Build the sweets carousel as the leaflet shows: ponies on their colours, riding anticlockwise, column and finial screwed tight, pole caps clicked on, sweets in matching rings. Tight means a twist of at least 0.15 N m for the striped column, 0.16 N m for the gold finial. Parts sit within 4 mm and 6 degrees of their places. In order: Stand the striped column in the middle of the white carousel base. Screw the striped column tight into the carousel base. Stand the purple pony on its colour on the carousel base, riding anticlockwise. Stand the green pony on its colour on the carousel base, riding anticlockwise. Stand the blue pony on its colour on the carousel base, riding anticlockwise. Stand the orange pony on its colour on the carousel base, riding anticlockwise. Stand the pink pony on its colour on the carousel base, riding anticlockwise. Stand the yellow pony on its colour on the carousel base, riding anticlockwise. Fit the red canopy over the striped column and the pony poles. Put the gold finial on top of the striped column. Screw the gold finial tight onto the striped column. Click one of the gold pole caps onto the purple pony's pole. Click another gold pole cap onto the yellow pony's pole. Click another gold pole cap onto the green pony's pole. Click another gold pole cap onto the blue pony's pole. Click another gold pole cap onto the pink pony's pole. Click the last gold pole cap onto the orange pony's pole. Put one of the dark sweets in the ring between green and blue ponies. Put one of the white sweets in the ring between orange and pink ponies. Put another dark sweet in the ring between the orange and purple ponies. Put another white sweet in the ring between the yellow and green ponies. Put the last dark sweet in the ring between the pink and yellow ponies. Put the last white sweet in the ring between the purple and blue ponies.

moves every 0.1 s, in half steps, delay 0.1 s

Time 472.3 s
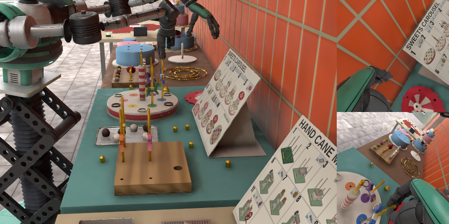C522 R494597649500600500487500599001t515541622i521558626m506557625r490540566l478539560e433556577 L536579673500600500408500539096t515512623i521394624m504394625r487393622l472396602e444556724

hold
R498500500
R498500502
R498500504
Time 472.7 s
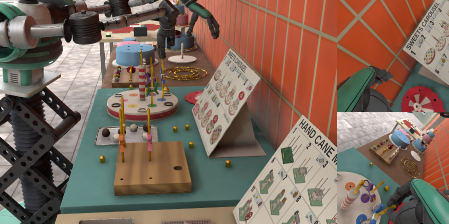C522 R493597649500600500487500599001t515541622i521558626m506557625r490540566l478539560e433556577 L536579673500600500408500539096t515512623i521394624m504394625r487393622l472396602e444556724

R496500508
R496500508
R496500508
R496500506
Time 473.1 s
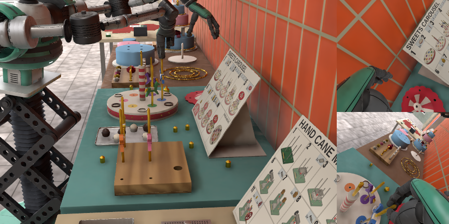C522 R493597650500600500487500599001t515541622i521558626m506557625r490540566l478539560e433556578 L536579673500600500408500539096t515512623i521394624m504394625r487393622l472396602e444556724

hold
hold
hold
hold
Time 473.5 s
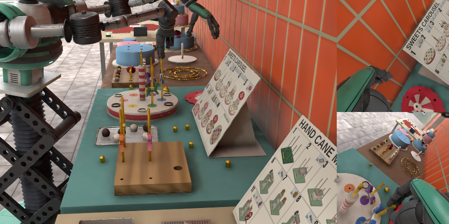C522 R493597651500600500487500599001t515541622i521558626m506557625r490540566l478539560e433556578 L536579673500600500408500539096t515512623i521394624m504394625r487393622l472396602e444556724

hold
hold
R498498500
hold
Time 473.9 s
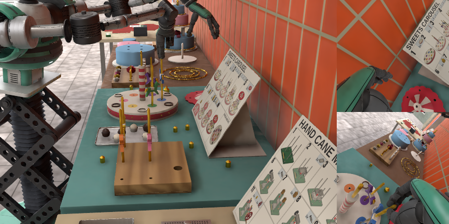C522 R493597651500600500487500599001t515541622i521558626m506557625r490540566l478539560e433556578 L536579673500600500408500539096t515512623i521394624m504394625r487393622l472396602e444556724

R496498500
hold
R496500498
hold
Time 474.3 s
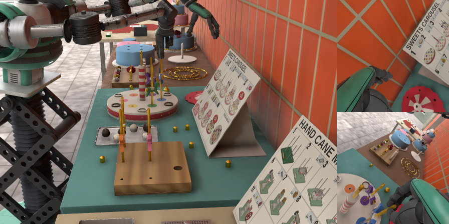C522 R492597651500600500487500599001t515541622i521558626m506557625r490540566l478539560e433556577 L536579673500600500408500539096t515512623i521394624m504394625r487393622l472396602e444556724

hold
hold
hold
hold
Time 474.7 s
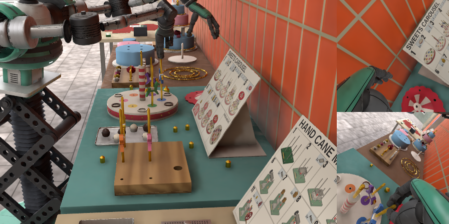C522 R492597650500600500487500599001t515541622i521558626m506557625r490540566l478539560e433556576 L536579673500600500408500539096t515512623i521394624m504394625r487393622l472396602e444556724

hold
hold
R498500502
R498502502
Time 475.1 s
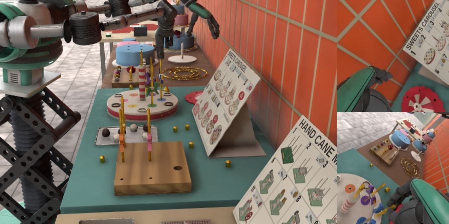C522 R492597650500600500487500599001t515541622i521558626m506557625r490540566l478539560e433556576 L536579673500600500408500539096t515512623i521394624m504394625r487393622l472396602e444556724

R498504502
R498506500
R498506498
R500504498
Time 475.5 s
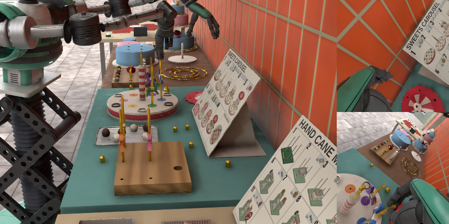C522 R491598651500600500487500599001t515541622i521558626m506557625r490540566l478539560e433556576 L536579673500600500408500539096t515512623i521394624m504394625r487393622l472396602e444556724

hold
hold
hold
R500506490500506500500
R502512482500510500500e498498470
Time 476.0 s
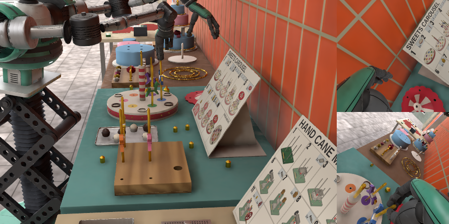C522 R492599651500600500487500599001t515541622i521558626m506557625r490540566l478539560e433557576 L536579673500600500408500539096t515512623i521394624m504394625r487393622l472396602e444556724

R504520478500514500500
R502522484500514500500
R500526490500514500500
R498522496500512500500
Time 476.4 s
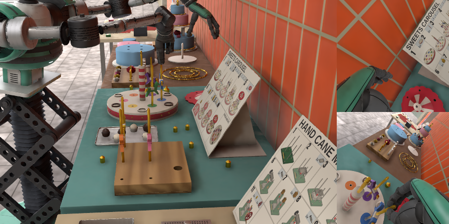C522 R492602647500600500495500600001t515541622i521558626m506557625r490540566l478539560e433557570 L536579673500600500408500539096t515512623i521394624m504394625r487393622l472396602e444556724

R498512498
hold
R500500500
hold
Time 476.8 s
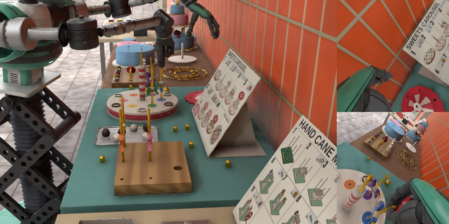C522 R492605647500600500500500600001t515541622i521558626m506557625r490540566l478539560e432558568 L536579673500600500408500539096t515512623i521394624m504394625r487393622l472396602e444556724

hold
hold
Rt500495500i500498500m500499500
Rt500494500i499497499m500499500
Rt501494500i499497499m500501500
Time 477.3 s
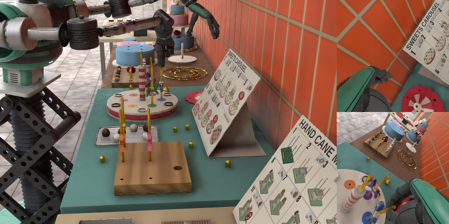C522 R492605647500600500500500600002t515540622i521558626m506556625r490540566l478539560e433558568 L536579673500600500408500539096t515512623i521394624m504394625r487393622l472396602e444556724

Rt500492501m500501500
Rt499492501i500501500
Rt498490501
Rt498491501
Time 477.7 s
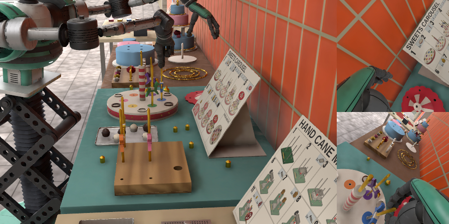C522 R492605647500600500500500600010t515531623i520555625m506557625r490540566l478539560e433559568 L536579673500600500408500539096t515512623i521394624m504394625r487393622l472396602e444556724

hold
Rt499496500
Rt499497500
hold
hold
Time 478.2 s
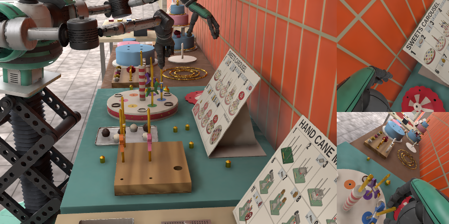C522 R492605647500600500500500600020t513521624i521556625m506557625r490540566l478539560e433558568 L536579673500600500408500539096t515512623i521394624m504394625r487393622l472396602e444556724

R500498504
R500494506
R500478506
R500458500
R498434490500502500500
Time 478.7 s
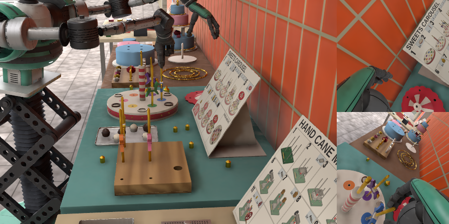C522 R492604648500600500500500600021t512521624i521556625m506557625r490540566l478539560e433558569 L536579673500600500408500539096t515512623i521394624m504394625r487393622l472396602e444556724

R494424476e494462480
R490442440500504500500e488472442
R486470406500504500500e480486412
R484494382e472502396
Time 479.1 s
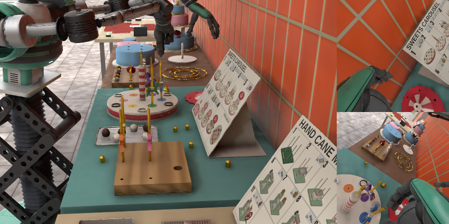C522 R491591643500600500502500600021t512521624i521557625m506557625r490540566l478539560e432552564 L536579674500600500408500539096t515512623i521394624m504394625r487393622l472396602e443555724

R483498380502504502500e464502400
R484506380500506502500
R484506382
R482506382498504500500
